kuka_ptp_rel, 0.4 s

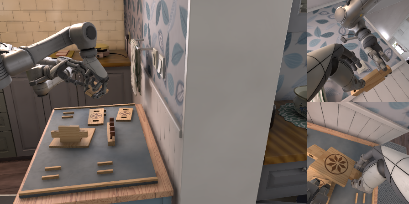R joints 87 49 -61 90 87 -100 74, 685 -159 1105, -45 12 -88, 85 -23 -47, 23, tips 15 31 134, 25 71 135, 7 71 135, -11 46 60. L joints 69 30 -76 117 -27 -84 91, 637 -78 1138, 85 -23 -47, -45 13 -88, 34, tips 14 -26 134, 25 -76 135, 7 -76 135, -11 -43 72. Torso joints 696. Base. Camera 893 -1191 1467, 4 93 -37, 100 -4 0

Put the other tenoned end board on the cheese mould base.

R: PTP_REL {A1 0.23, A2 -0.38, A3 0.11, A4 -0.72, A5 0.38, A6 -0.29, A7 -0.57}
R: GRIP(8.9)
L: PTP_REL {A1 -0.03, A2 0.05, A3 0.01, A4 0.04, A5 -0.02, A6 0.01, A7 0.02}
L: GRIP(33.9)
